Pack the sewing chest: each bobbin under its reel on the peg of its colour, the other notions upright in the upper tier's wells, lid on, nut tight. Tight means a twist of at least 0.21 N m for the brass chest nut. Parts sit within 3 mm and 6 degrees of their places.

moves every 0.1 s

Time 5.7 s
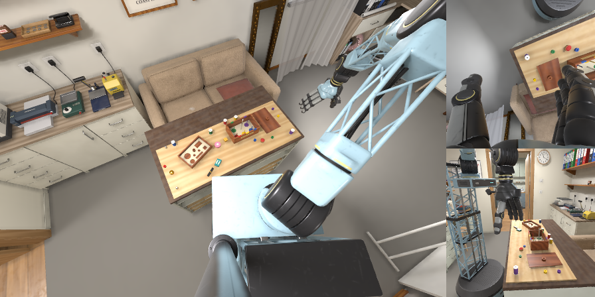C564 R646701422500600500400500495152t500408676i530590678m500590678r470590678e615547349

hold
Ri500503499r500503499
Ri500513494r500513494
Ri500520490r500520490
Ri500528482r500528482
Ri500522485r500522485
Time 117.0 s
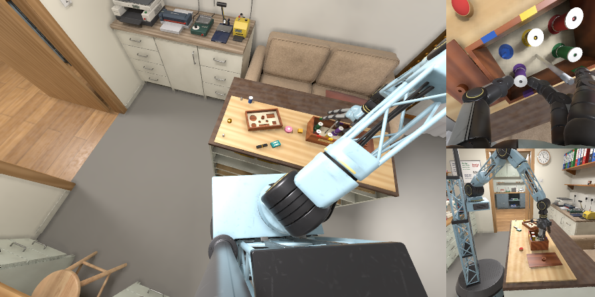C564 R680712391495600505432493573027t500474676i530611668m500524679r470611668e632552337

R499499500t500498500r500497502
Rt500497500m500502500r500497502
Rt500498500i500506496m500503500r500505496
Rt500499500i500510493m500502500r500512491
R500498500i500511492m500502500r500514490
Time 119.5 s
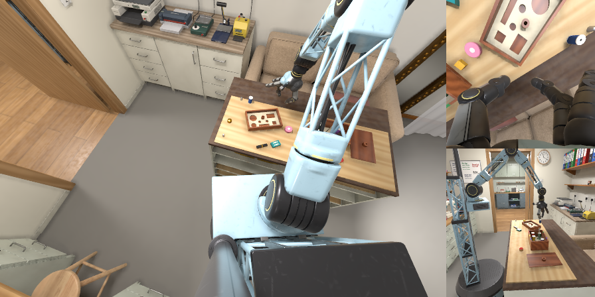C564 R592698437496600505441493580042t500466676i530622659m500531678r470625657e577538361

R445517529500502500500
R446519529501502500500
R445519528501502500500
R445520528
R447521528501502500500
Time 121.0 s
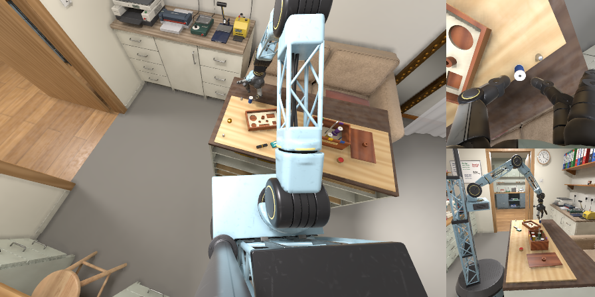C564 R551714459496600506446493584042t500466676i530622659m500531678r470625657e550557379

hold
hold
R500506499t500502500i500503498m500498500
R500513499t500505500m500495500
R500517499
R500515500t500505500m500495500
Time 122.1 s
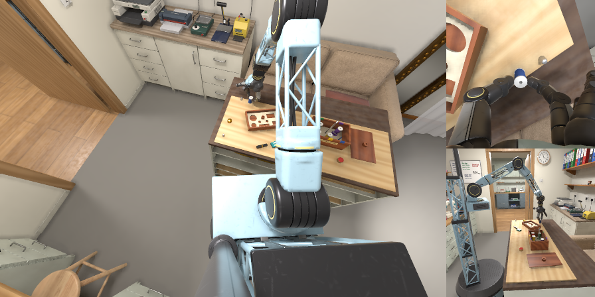C564 R551721458496600506446493584025t500475676i530625657m500523679r470625657e550561381

Rt500502499i500494505m500495498r500494505
Ri500493506r500493506
Ri500492506r500492506
Rt500503499i500493505r500492506
Ri500493505r500493505
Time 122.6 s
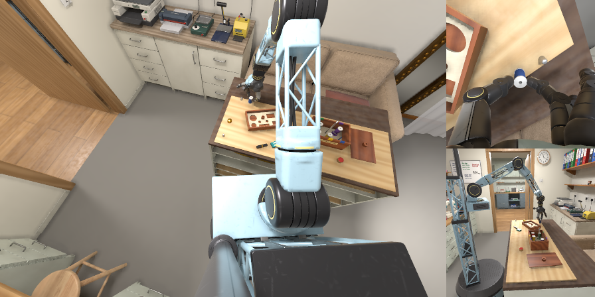C564 R551721458496600506446493584024t500475676i530615664m500522678r470615665e550561381

hold
hold
R501490499e496493496
R504478498500501500500
R515464491500506500500
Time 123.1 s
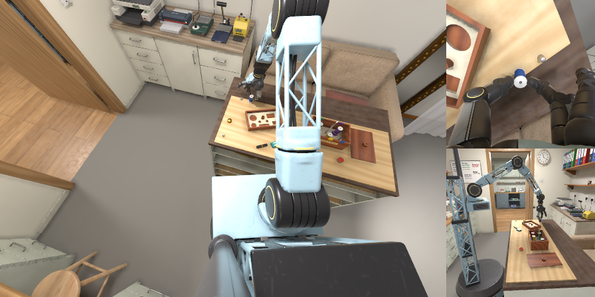C564 R552716458496600506446493584024t500475676i530611667m500522678r470612667e549559380

R528458482499512500500
R540459475499516500500
R544464471499518500500
R548469469499520500500
R549472468498520500500
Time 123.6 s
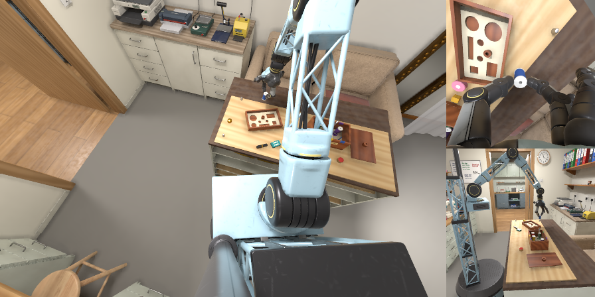C564 R572697444498600506474493596024t500475676i530611667m500522678r470612667e555541368

R550475468498520500500
R550478468498521500500
R551480467499521500500
R552481467499521500500
R552482466499521499500
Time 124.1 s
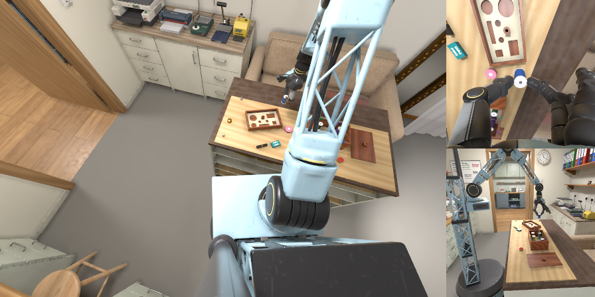C564 R598686428500600505510495599024t500475676i530611667m500522678r470612667e563530357

R552484467499522499500
R552486467499522499500
R553487466499522500500e511493489
R553488466499522500500
R552490466499521500500
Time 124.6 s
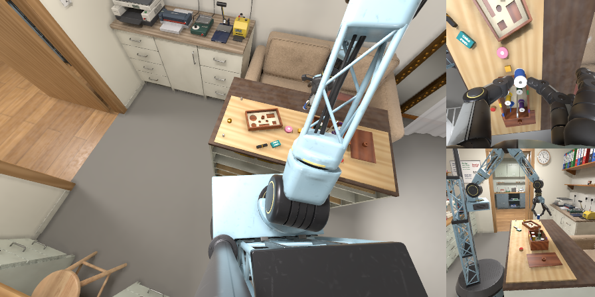C564 R624680411502600504547495588024t500475676i530611667m500522678r470612667e569525349

R553493466499522499500
R554495465500522499500
R554498465500522499500
R553500465500522499500
R553505466500522499500
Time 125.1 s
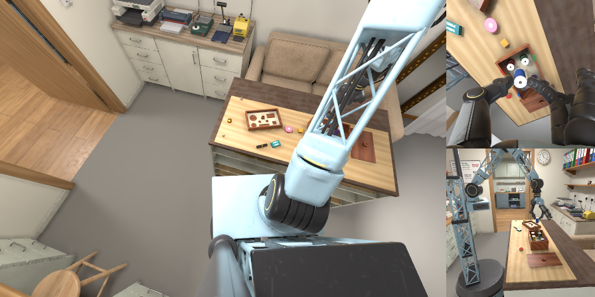C564 R651678393504600503577495564024t500475676i530611667m500522678r470612667e579525346

R553509467500522499500
R551516468501521499500
R548524469501520499500
R540535474500516499500
R530542481500512499500
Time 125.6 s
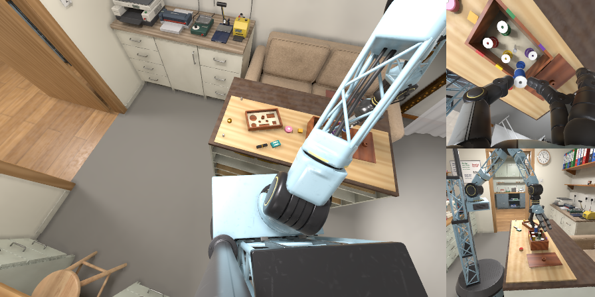C564 R674690378505600502593494535024t500475676i530611667m500522678r470612667e595534349

R517538489500507499500
R507526495
R501512499
hold
hold
hold
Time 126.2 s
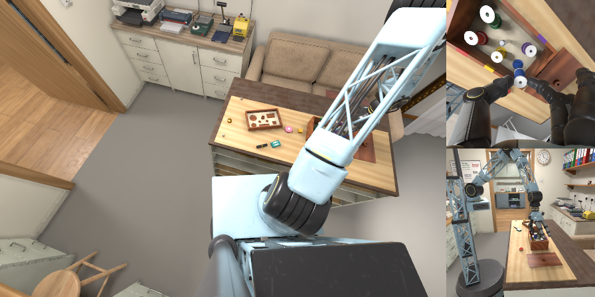C564 R678700376506600502595494531024t500475676i530611667m500522678r470612667e602541352

hold
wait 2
R499503500
R498506500
R498507499
R499506499
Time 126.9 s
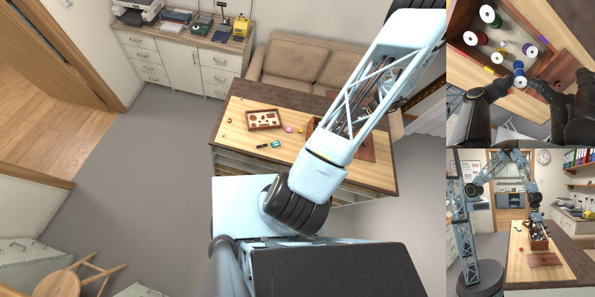C564 R677702376506600502595493531024t500475676i530611667m500522678r470612667e603542353

R500505500
R500506500
R500510500
R500515500
R500517500
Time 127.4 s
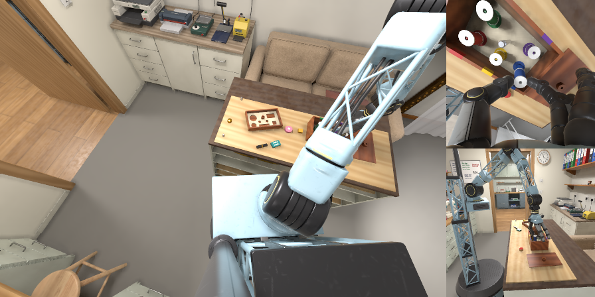C564 R677706376506600502595494531024t500475676i530611667m500522678r470612667e605544354

R500517500e506510506
R500511499e504507504
R500506500e502504502
Re501501500
hold
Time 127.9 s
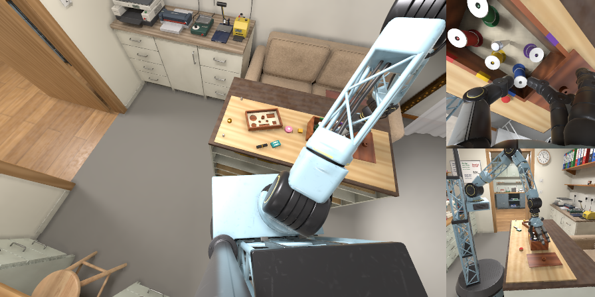C564 R677711376506600502595494531024t500475676i530611667m500522678r470612667e607548356

hold
Rt500501499m500498499
R500499500t500499500m500499500
R500498500m500501500
Rt500499500
R499498500t500499500m500501500
Rt500498500m500502500
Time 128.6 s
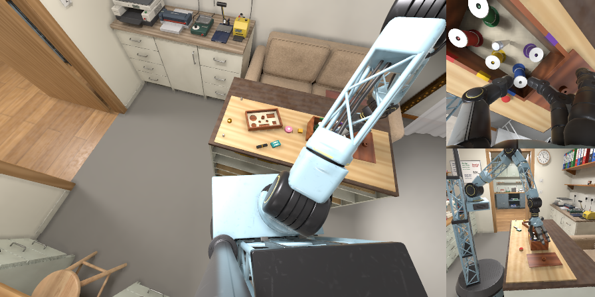C564 R677711376506600502595493531027t500473676i530611667m500524678r470612667e607547355

R500499500t500498500m500502500
Ri500506496m500502500r500506496
Ri500510493r500509493
Ri500510492r500510492
Ri500507494r500508494
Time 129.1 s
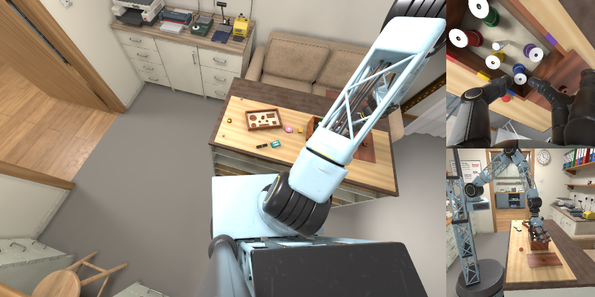C564 R677711376506600502595493531031t500472676i530620661m500526678r470619661e607547355

R500494500i500504496r500505496
R500488500i500503497
R500482500r500501499
R499481500
R499486500
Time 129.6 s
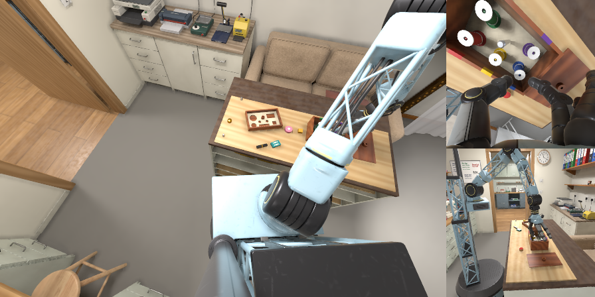C564 R677705376506600502595493531031t500471676i530624657m500526678r470624657e604543354

Ri500501500
hold
hold
hold
R497490501500502500500t500499500m500501500
